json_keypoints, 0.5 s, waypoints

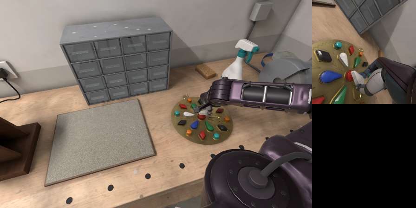R 268 -491 938, -20 -19 -96, 83 -56 -6, 10, tips 13 22 105, 13 53 106, 5 38 53, -9 36 47, -18 35 42. Base. Head -43 46. Camera 108 -58 1406, 51 -47 -72, -68 -73 0
{"arm": {"points": [291.8, -468.4, 1053.6, 255.7, -482.6, 939.0, 280.9, -499.5, 937.2], "thumb": [12.8, 22.1, 104.5], "index": [12.9, 52.5, 105.6], "middle": [5.2, 37.8, 52.5], "ring": [-8.9, 36.1, 47.2], "little": [-18.4, 34.9, 42.4]}, "base": [0.0, 0.0, 0.000], "head": [-0.751, 0.805]}

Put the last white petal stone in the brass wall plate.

{"arm": {"points": [263.2, -500.1, 1036.8, 224.7, -517.1, 924.0, 236.9, -533.0, 924.0], "thumb": [13.8, 37.3, 100.3], "index": [15.2, 37.5, 99.6], "middle": [5.2, 37.8, 52.4], "ring": [-9.1, 36.3, 47.2], "little": [-17.8, 34.0, 43.1]}, "base": [-0.1, -0.2, 0.000], "head": [-0.749, 0.805]}
